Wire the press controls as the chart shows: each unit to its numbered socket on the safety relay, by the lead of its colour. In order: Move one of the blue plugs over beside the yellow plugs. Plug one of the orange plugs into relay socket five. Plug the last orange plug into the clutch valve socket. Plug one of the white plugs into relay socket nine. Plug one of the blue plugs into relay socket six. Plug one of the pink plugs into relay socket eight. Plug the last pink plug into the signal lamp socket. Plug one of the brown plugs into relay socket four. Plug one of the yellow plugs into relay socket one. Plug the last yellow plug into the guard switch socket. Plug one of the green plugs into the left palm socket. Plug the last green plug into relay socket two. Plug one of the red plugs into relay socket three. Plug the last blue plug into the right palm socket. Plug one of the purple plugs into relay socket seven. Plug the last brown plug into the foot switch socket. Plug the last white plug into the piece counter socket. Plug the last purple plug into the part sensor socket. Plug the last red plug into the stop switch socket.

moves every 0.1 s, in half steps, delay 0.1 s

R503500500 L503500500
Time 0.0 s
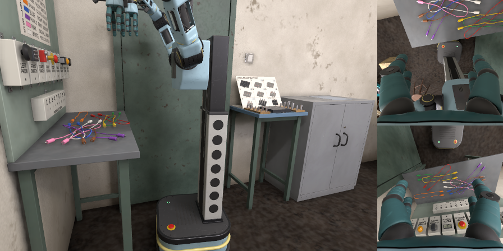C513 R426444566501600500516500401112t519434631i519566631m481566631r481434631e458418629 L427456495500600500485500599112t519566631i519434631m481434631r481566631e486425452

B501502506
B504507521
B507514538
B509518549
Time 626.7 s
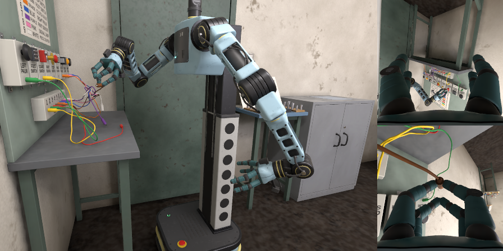C513 R415505468469567432591500459007t519488630i519511630m481505628r481495628e429504572 L552591443416539538463512408112t519566631i519434631m481434631r481566631e556506427

R452480453495564503500i502465476
R444488466497566502500i502465477
R435492477497566502500i502465477
R432498484497564502500i502465477
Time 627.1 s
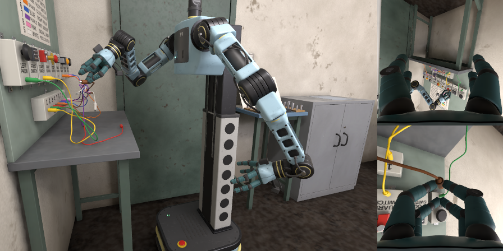C513 R405502459445565448569500428007t518488630i519511630m481505628r481495628e431501556 L552591443416539538463513408112t519566631i519434631m481434631r481566631e556506427

R434500486498562501500i502465476
R436500486500548503500i502465476
R438500488500528503500i502465476
R439502489i502465477
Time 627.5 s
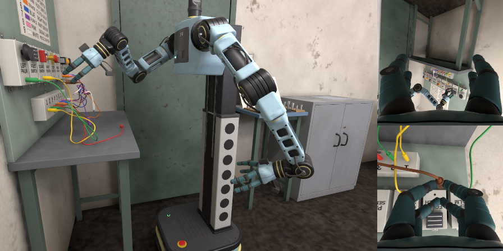C513 R393503456430565470539500408007t518488630i519511630m481505628r481495628e433496543 L552591443416539538463513408112t519566631i519434631m481434631r481566631e556506427

R437502491498504501500i502465476
R451502493i502465476
R472500495i502465476
Ri502465476
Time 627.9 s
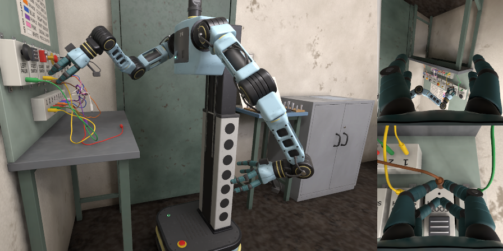C513 R381504454428565474534501406007t518488630i519511630m481505628r481495628e433491540 L552591443416539538463513408112t519566631i519434631m481434631r481566631e556506427

Ri502465476
Ri502465476
Ri502465476
Ri502465476
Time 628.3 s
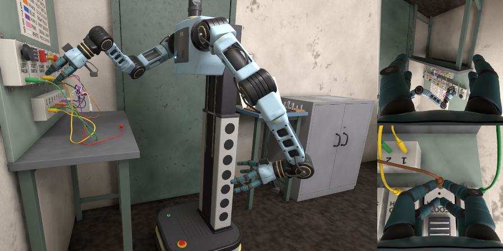C513 R381503454428564474535500406007t518488630i519511630m481505628r481495628e432491540 L552591443416539538463513408112t519566631i519434631m481434631r481566631e556506427

Ri502465476
Ri502465476
Ri502465476
Ri502465476
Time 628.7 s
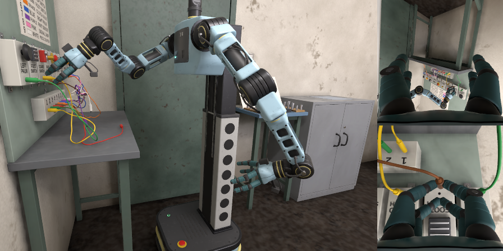C513 R381503454428564474535500406007t518488630i519511630m481505628r481495628e432491540 L552591443416539538463513408112t519566631i519434631m481434631r481566631e556506427

Ri502465476
Ri502465476
R509498506500498500500i502465476
R534502517500492500500i502465476
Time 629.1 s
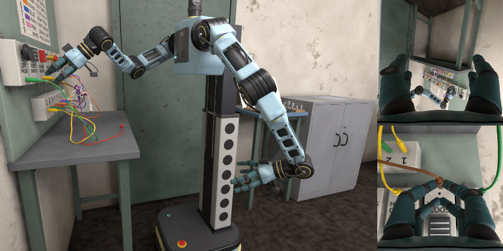C513 R381503454428564474535500406007t518488630i519511630m481505628r481495628e432491540 L552591443416539538463513408112t519566631i519434631m481434631r481566631e556506427

R561506528500486500500i502465476
R578512538500482500500i502465476
R578520545499476498500i502465476
R574534553500464497500i502465476
